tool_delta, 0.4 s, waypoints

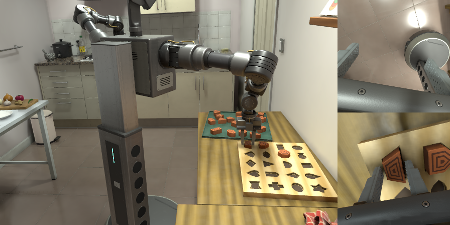R 351 610 1237, 0 100 0, 99 0 -17, 37. L -351 337 2019, 0 100 0, 76 0 -65, 110. Base. Camera 1433, -2 34 94, 100 5 0

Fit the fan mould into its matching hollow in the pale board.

R527495464500500500520 L500500500 B500500500
